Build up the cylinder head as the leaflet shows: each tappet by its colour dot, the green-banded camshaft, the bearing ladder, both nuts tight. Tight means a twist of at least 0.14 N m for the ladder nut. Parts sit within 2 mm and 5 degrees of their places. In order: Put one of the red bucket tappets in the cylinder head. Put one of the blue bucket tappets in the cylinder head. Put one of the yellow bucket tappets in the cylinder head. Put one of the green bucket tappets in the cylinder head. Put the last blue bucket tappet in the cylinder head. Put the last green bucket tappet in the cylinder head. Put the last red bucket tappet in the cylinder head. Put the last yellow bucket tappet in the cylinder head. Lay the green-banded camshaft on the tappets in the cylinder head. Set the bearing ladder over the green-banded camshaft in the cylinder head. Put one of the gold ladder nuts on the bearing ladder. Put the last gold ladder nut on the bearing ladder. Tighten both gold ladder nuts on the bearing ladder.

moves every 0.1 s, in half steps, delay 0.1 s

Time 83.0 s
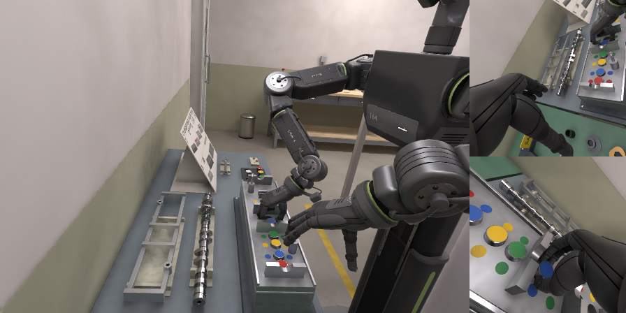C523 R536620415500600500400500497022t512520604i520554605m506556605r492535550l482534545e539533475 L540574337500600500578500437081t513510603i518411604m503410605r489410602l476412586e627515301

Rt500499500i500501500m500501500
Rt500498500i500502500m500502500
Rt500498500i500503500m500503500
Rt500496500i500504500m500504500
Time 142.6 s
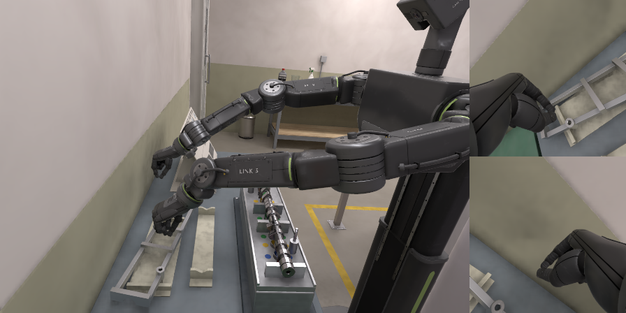C523 R444613460483599499402483497000t513533605i513547606m506537562r491534555l482533549e538543489 L467613386500600500600500503000t512466604i514454605m506464559r492466553l482467548e557545360

Rt501515495i503485494m500500498r500500499l500500499 Li500505500
R510492499t502518493i504482492r500500498 L504492499500502500500t500505500i500498500
R520484498500508500500t501508496i501492496 L500484494500508500500t500512499i499491499
R531476496500514500500t501489500i499508500m500500501r501500500l500500501 L495476488500514500500t500517500i499485499
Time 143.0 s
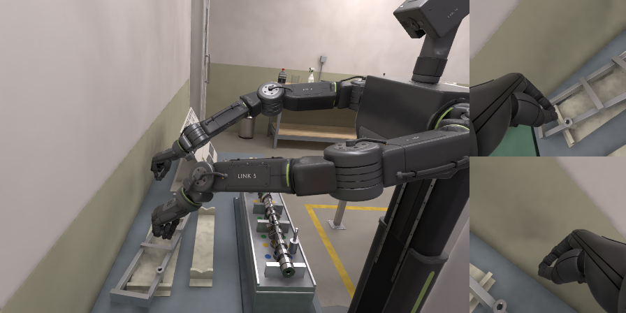C523 R444613460483598499402483497000t512537604i516543606m506537561r491534555l482533549e538544491 L466613386500600500600500502000t513465605i513454606m506464562r492466555l482467550e557547359

R538470495500518500500t501479500i499520500r500500501 L489470485500518500500t500516500i499484499
R540468493500520500500t500479501i498520501 L489468483500518500500
R538468495500520500500r500500501 L488468484500518500500
R536472495500518500500t500494500i499505500 L491472484501516501500
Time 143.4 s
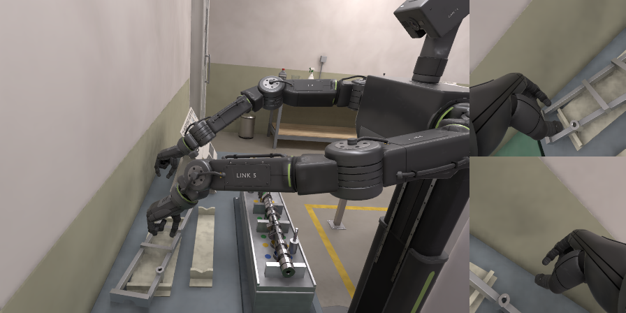C523 R449609459482598501402482506014t512521604i513559606m506537562r492534555l482533550e538538495 L464609384500600500600500493020t513483605i512438606m506464562r492466555l482467550e557546359

R524480497t501499500 L496482490501512501500
hold
hold
L504496499
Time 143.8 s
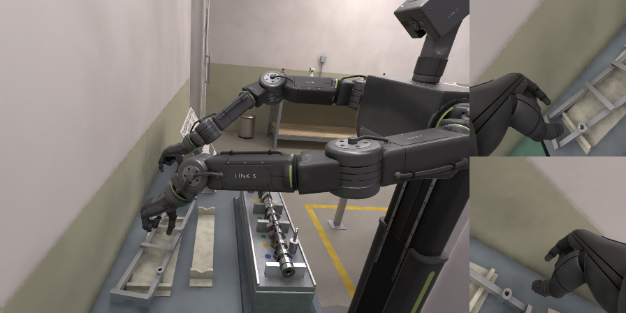C523 R453606458482598502403482514022t513515605i513564606m506537562r492534555l482533550e538535498 L462606382500600501599500486022t513485605i512437606m506464562r492466555l482467550e557546360

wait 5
L506496500
R503500500
hold
hold
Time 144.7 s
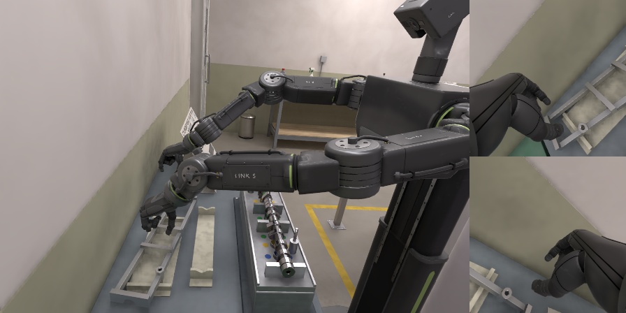C523 R453606458482598502403482514022t513515605i513564606m506537562r492534555l482533550e538535498 L462606382500600501599500486022t513485605i512437606m506464562r492466555l482467550e556546360

hold
L507498499
R504508499e498508489 L507508499e498512507
R504522499e498524489 L507522499e497528508
R503540500e498542489 L506542500e497542514
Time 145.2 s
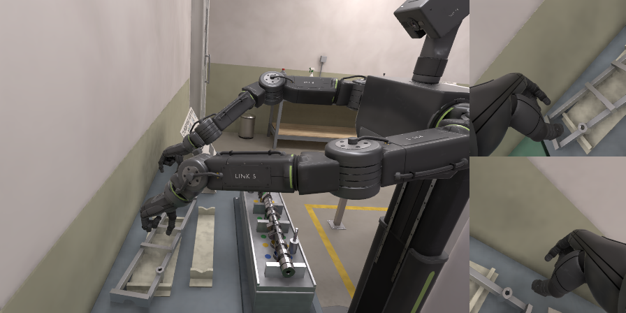C523 R453607458482598502403482514022t513515605i513564606m506537562r492534555l482533550e538535498 L462606382500600501599500485022t513485605i512437606m506464562r492466555l482467550e557546360

R501554499e499556490 L506554500e498554515
R501552499e499556490 L506552500e497552514
R504542499e499548493 L506542500e498546510
R504536499e499542493 L506536500e497542508
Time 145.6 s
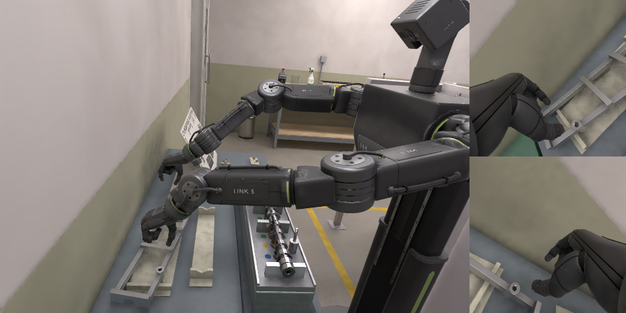C523 R452616458483598502403482514022t513515605i513564606m506537562r492534555l482533550e538543497 L462615382500600501599500485022t513485605i512437606m506464562r492466555l482467550e557554361

R506540500e499546493 L506538500e497546508
R504544499e499552493 L506544500e497550508
R503550500e499558493 L506550500e498556510
R503546500e499554493 L506546500e500552508
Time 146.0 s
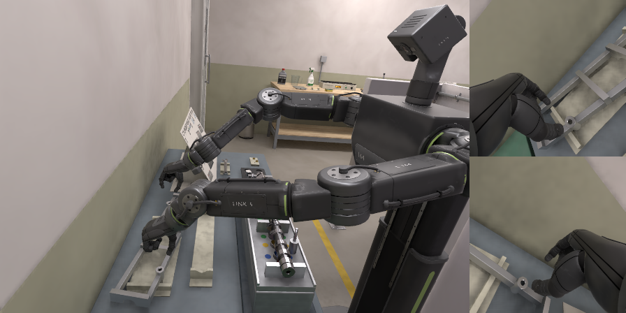C523 R453623458482598502403482514022t513515605i513564606m506537562r492534555l482533550e538550497 L462623382500600501599500485022t513485605i512437606m506464562r492466555l482467550e556561361

R503540500e500546494 L506538500e498544507
R504524499e500536497 L507524499e497536500
Le499522499
hold
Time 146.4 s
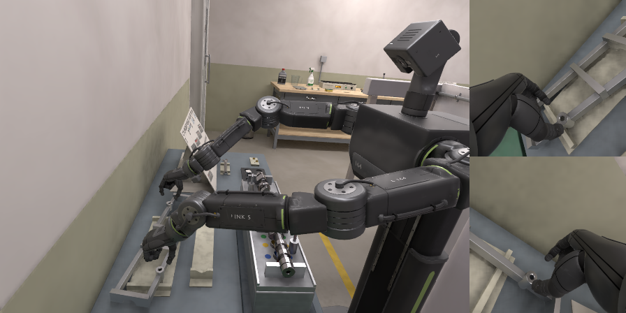C523 R453630458483598502403482514022t513515605i513564606m506537562r492534555l482533550e538557497 L462629382500600501599500486022t513485605i512437606m506464562r492466555l482467550e556569360

hold
hold
hold
R503504500 L506502500
R501522501 L506520500499498499500
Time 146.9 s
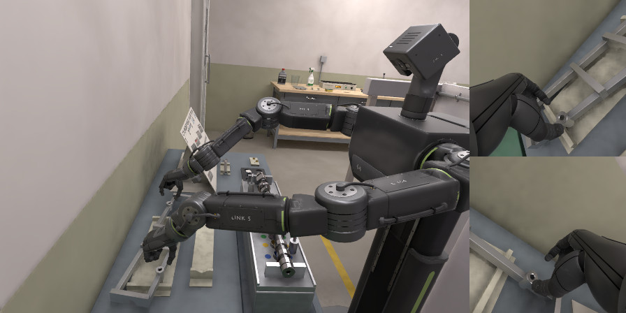C523 R453630458482598502403482514022t513515605i513564606m506537562r492534555l482533550e538558497 L462629382500600501599500486022t513485605i512437606m506464562r492466555l482467550e557569360

R501542501501500499500 L506542500
R501552501 L506552500
R501548501 L506550500
R503532500 L506532500
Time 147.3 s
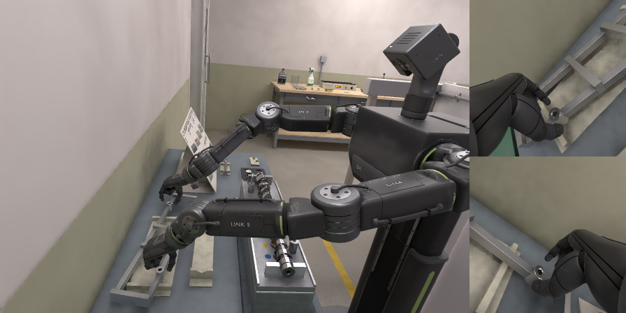C523 R452636458483599502402483514022t513516605i513564606m506537562r492534555l482533550e538562495 L462636382501600500599499486022t513485605i512437606m506464562r492466555l482467550e556573363

hold
hold
hold
hold
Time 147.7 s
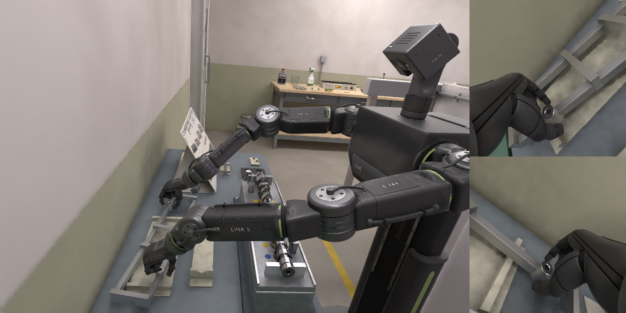C523 R452639458483599503402483514022t513515605i513564606m506537562r492534555l482533550e538565494 L462639382501600500599499486022t513485605i512437606m506464562r492466555l482467550e556576367

Rt500506500i500494500 Lt500494500i500506500
R503496497 L507496502
R503486497i500493500 L507484502i500506500
R503476497t500505500i500493500 L507476502t500495500i501507500
R503478500t499504500i500493500 L508476500t500496500i501506500
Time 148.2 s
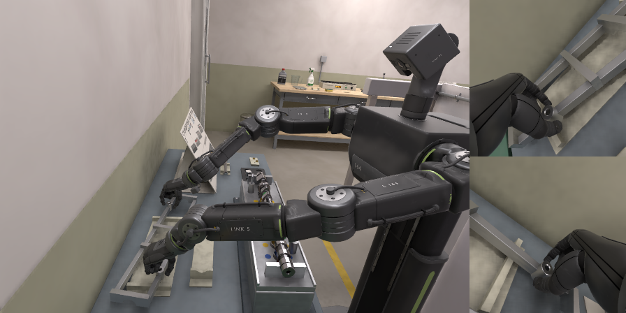C523 R452639458483599503402483514014t513521605i513558606m506537562r492534555l482533550e538565494 L462639383500600500599499486014t513480605i512442606m506464562r492466555l482467550e556575367

Rt500504500i501493500 Lt500496500i501507500
Rt500499500i501494500 Lt500496500i500502499
Rt501512497i502488496r500500499l500500499 Lt500495499i500508498
Rt502524492i503479491m500500497r500500497l500500498 Lt501484495i502518493m500500498r500500498l500500498
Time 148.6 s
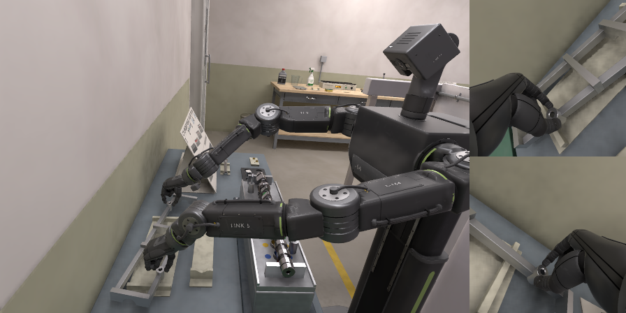C523 R452637458483599503402483514010t513522605i513552606m506537562r492534555l482533550e538564495 L462636383500600500599499486010t513477605i513446606m506464562r492466555l482467550e556574364

Rt503532486i505473485l501500498 Lt503474489i505527488m500500497
Rt501517495i502486495m500500499r500500499l501500500 Lt501487496i502514496m500500499r500500499l500500499
Rt500497501i500504502m500500502r500500502l500500501 Lt500502500i500499500m500500502r500500501l500500501
R503500500t500495501i500504502m500500502r500500502 Lt499507502i499493501m500500502
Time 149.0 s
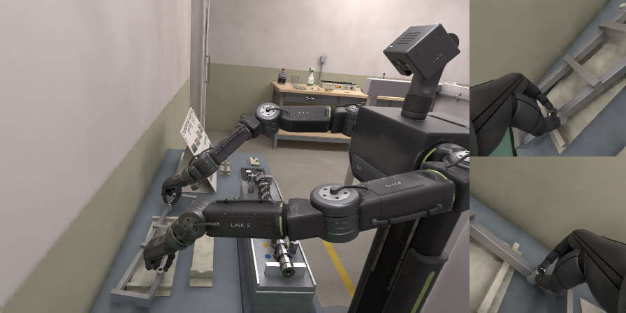C523 R452636458483598503402483514004t513525604i514548605m506537559r492534553l483533548e538563495 L462635383500600500599500486000t513470603i513452604m506464560r492466554l482467548e556573364

Rt500494501i499505501 Lt499508502i499493501
Rt500495500i499506500l500500501 Lt500509502i500493501
Rt500496500i499507500 Lt500506500i500495500
Rt500492500i499516500m500500501 Lt500507500i500491500
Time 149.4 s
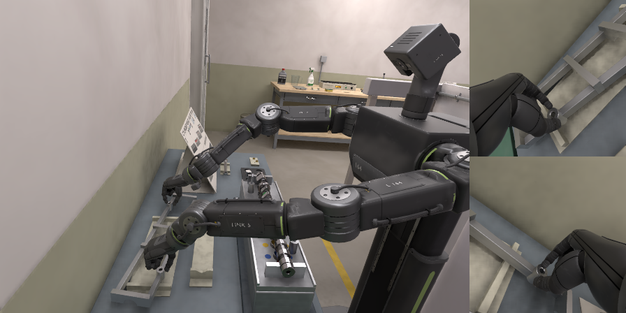C523 R452636458483599503402483514011t513520605i513549605m506537561r492534555l482533550e538563495 L462636383500600500599500486011t512477605i513444606m506464562r492466555l482467550e556574364

Rt500495500i499518500r500500501 Li500493500r500500501
Rt500498499i500511499 Lt500503500i500496500
Rt500502500i500501500 Lm499500501
Rt500502499i500496500
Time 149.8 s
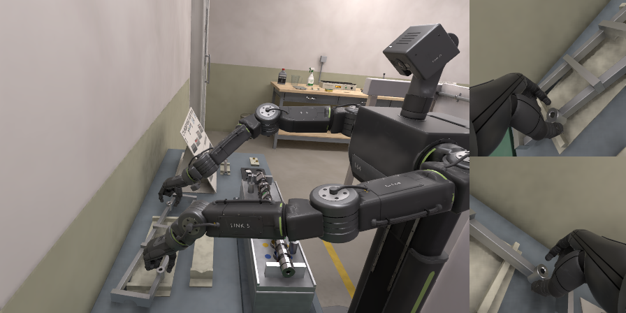C523 R452636458483599503402483514025t512514605i512566605m506537562r492534555l482533550e538563495 L462636383501600500599499486021t512484605i513437606m506464562r492466555l482467550e556574364

Rt500501500
R503504500 L504504499
R504516499 L504516499
R504520499 L506520500
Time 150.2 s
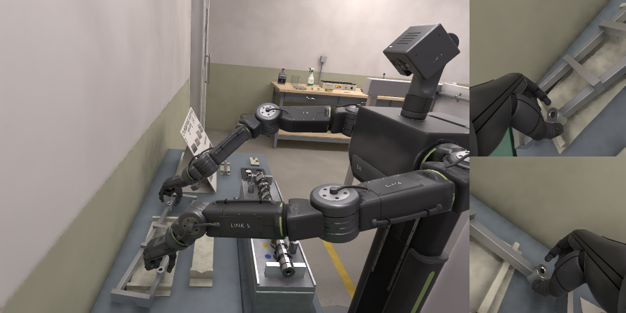C523 R452636458483599503402483514021t513516605i512563605m506537562r492534556l482533550e538564495 L462636383500600500599500486021t512484605i513437605m505464563r492466556l482467550e556574364

hold
hold
hold
R504498499
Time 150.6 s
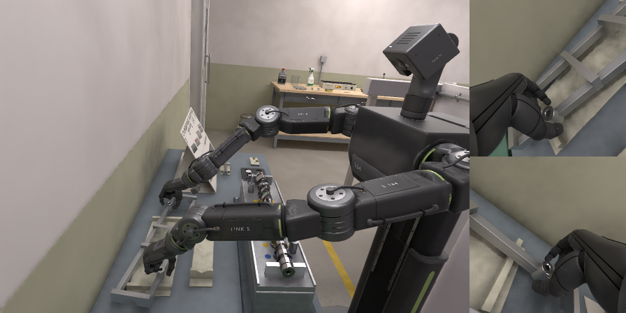C523 R452639458483599503402483514021t513516605i512563605m506537562r492534556l482533550e538565494 L462639383501600500599499486021t512484605i513437605m505464563r492466556l482467550e556576367

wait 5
L508498500
hold
hold
hold
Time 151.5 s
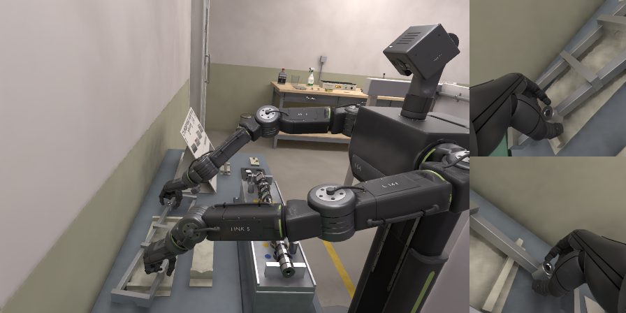C523 R452639458483599503402483514021t513516605i512563605m506537562r492534556l482533550e538565494 L462639383500600500599500486021t512484605i513437605m505464563r492466556l482467550e556576367

Rt500505500i500495500 Lt500494500i500505500
hold
Rt500505500i500495500 Lt500494500i500505500
Rt500505500i500495500 Lt500494500i500505500
Rt500505500i500495500 Li500505500
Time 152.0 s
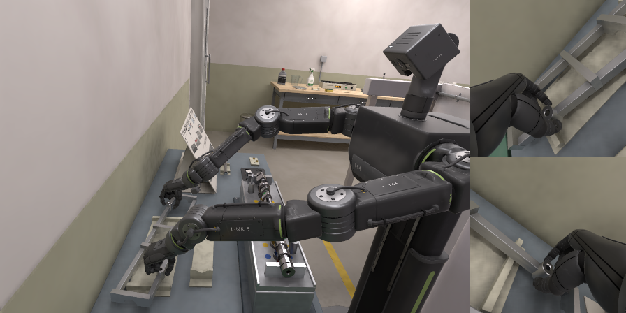C523 R452639458483599503402483514015t513520605i512558605m506537562r492534556l482533550e538565494 L462639383501600500599499486013t513478605i513442606m505464563r492466556l482467550e556576367

Rt500505500i500495500 Lt500500499i500505500
Rt500505500i500499500 Lt500501499i500506500
Rt500506498i501494498 Lt500493498i500506498
Rt502517494i503483494m500500498r500500498l500500498 Lt501481495i502516494m500500498r500500498l500500499
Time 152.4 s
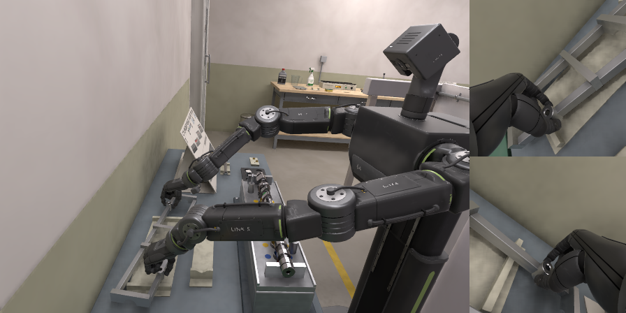C523 R452639458483599503402483514009t513524605i512555606m506537562r492534556l482533550e538565494 L462639383500600500599500486010t512478605i513446606m505464563r492466556l482467550e556576367

Rt503526488i505474488m500500497 Lt503471489i504525488m500500497l501500498
R501492499t503528487i505472487r500500497l501500498e499492490 L507490499t504469487i505527487r500500497
R501480499m500500497l501501498e499488496 L507478499m500500497l501499498
R503474497t503527488m500500497r500500498e499486499 L506474500i504527486r500500498l501500498
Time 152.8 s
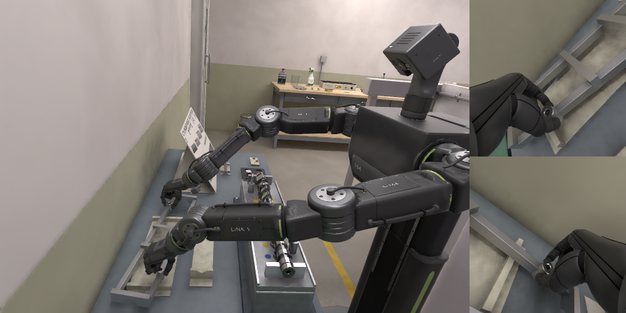C523 R452639458483599503402483514006t513526604i513554605m506537560r492534554l482533548e538565494 L462639383501600500599499486007t513475604i514447605m505464560r492466554l482467548e556576367

R506478500r500500498l500500498e500490500 Lm500500497r500500498l500500498
R507484499m500500497r500500498l500500498 L510484502r500500498l500500498
R506490500
Rm500500498r500500498l500500498 Li505527487m500500497r500500498l500500498
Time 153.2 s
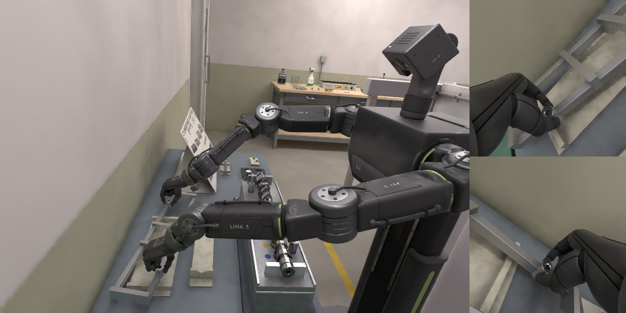C523 R452637458483599503402483514006t513527604i514554605m506537557r492534551l482533546e538563495 L462637383501600500599499486007t512475604i513448605m505464557r492466551l483467546e556574364

Rm500500498r500500498 L507490499
hold
Lm500499498r500499498l500499499
Rm500501498r499501499l500501499
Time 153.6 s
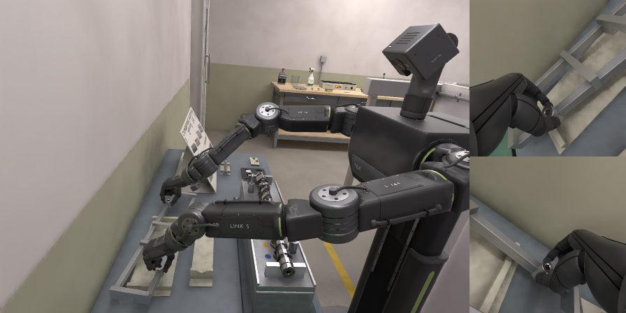C523 R452637458483599503402483514006t513526604i514554605m506537554r492534549l482533544e538563494 L462636382501600500599499486007t512475604i513447605m505464554r492466549l482467544e556574364

R506488500 L507488502
R506478500e499486496 L507476502e497482508
R506462500e499472496 L507462502e498466507
R506448500t504526488r500501499l500501499e499460496 L508446500r499499499l500499499e499454501
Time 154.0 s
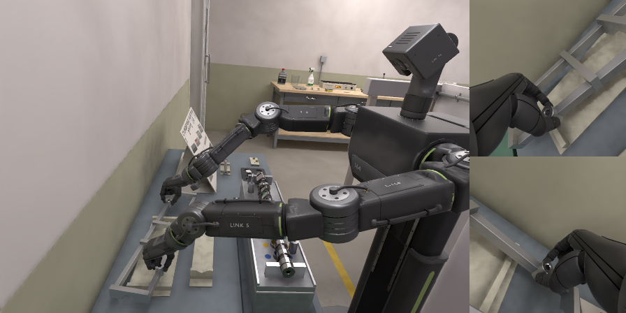C523 R452636458483599503402483514007t513526604i514554605m506538552r491534548l482534544e538562495 L462635383501600500599499486007t512475604i513447605m505463553r492466548l482466543e556573364

R506442500e500458497 L511442501e499454501
R504438499e499452496 L510436499e500450503
R504440499e500452494 L508440500e500450508
R504442499e499452493 L508442500e498450510
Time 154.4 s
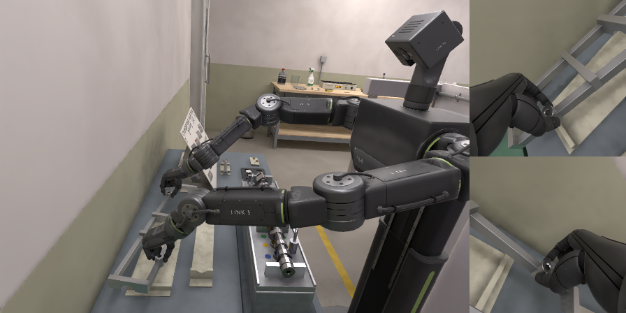C523 R452627458483599503402483514007t513527604i514554605m506538552r491535547l482535543e538554495 L462627383501600500599499486007t512475604i513447605m505463553r491465547l482465542e556564362

R504444499e499452493 L507442502e498450510
R506446500e499454493 L508444500e500452508
R506444500e499454493 L508442500e498452510
R506440500e500450494 L508440500e500448508
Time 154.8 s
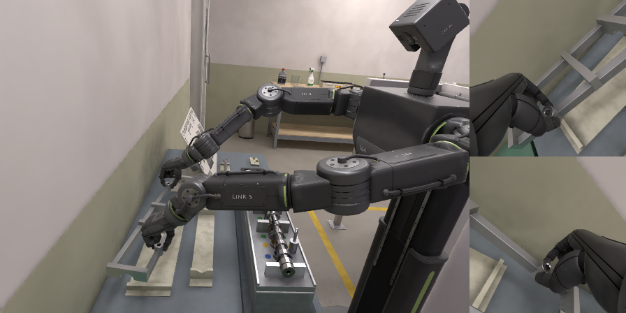C523 R452618458483599503402483514007t513527604i514554605m506538552r491535547l482535543e538545495 L462618383501600500599499486007t512475604i513447605m505463553r491465547l482465542e556555362

R504442499e499452493 L508442500e498450510
R504444499e499454493 L508442500e498452510
R504444499e499452493 L508442500e498452510
R507444499e499452493 L508442500e498450510
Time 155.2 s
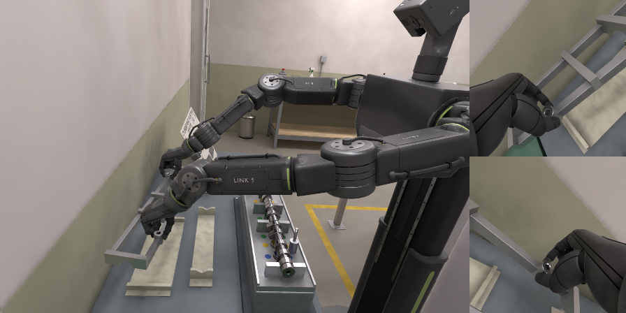C523 R452609458483599503402483514007t513527604i514554605m506538552r491535547l482535543e538536495 L462609383501600500599499486007t512475604i513447605m505463553r491465547l482465542e556547362

R507444499e499452493 L508442500e498450510
R507444499e499452493 L508442500e498450510
R504448499e499456490 L508446500e498454513
R504456499e499462487 L508456500e498460518
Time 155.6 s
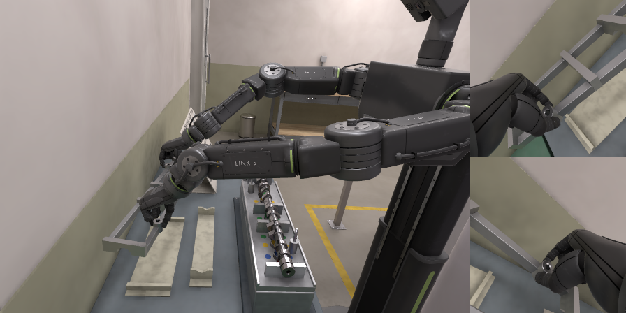C523 R452600458483599503402483514007t513527604i514554605m506538552r491535547l482535543e538527495 L462600383501600500599499486007t512475604i513447605m505463553r491465547l482465542e556538362

R504470499e499474487 L508470500e498474518
Le499488517
hold
hold
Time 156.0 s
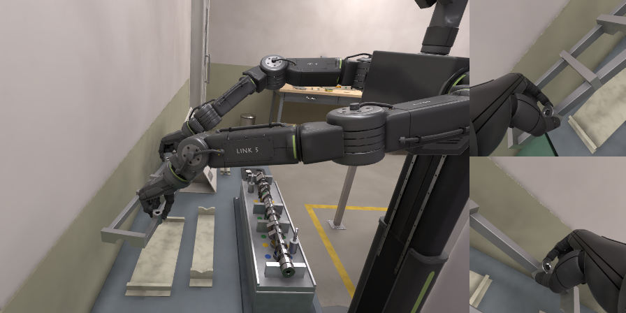C523 R452595458483599503402483514007t513527604i514554605m506538552r491535547l482535543e538521495 L462595383501600500599499486007t512475604i513447605m505463553r491465547l482465542e556532364

hold
hold
R528492501501496501500 L537490505499496501500
R551492505501494501500 L566488507499494501500
